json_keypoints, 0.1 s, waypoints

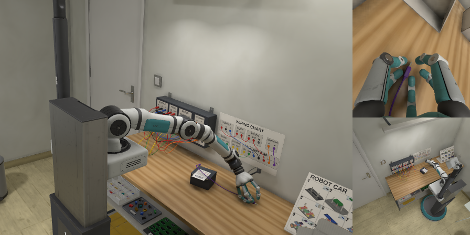R 724 -349 789, -2 -72 -69, -94 24 -22, 42, tips 0 -28 146, 27 -9 146, 17 23 146, -16 24 146, -27 -9 146. Base. Camera -544 -927 1688, 68 65 -34, 71 -70 9
{"arm": {"points": [726.7, -262.1, 872.1, 753.3, -356.1, 796.0, 695.1, -341.3, 782.2], "thumb": [0.0, -28.3, 146.3], "index": [26.9, -8.7, 146.4], "middle": [16.8, 23.4, 146.5], "ring": [-16.4, 24.4, 145.9], "little": [-27.3, -9.3, 145.9]}, "base": [0.0, 0.0, 0.000]}

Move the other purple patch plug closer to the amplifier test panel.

{"arm": {"points": [726.8, -263.0, 868.2, 754.4, -357.3, 792.3, 694.4, -342.0, 778.1], "index": [26.8, -8.6, 146.5], "middle": [16.7, 23.3, 146.5], "ring": [-20.5, 25.3, 147.6], "little": [-32.5, -10.0, 147.6]}, "base": [0.0, 0.1, 0.000]}
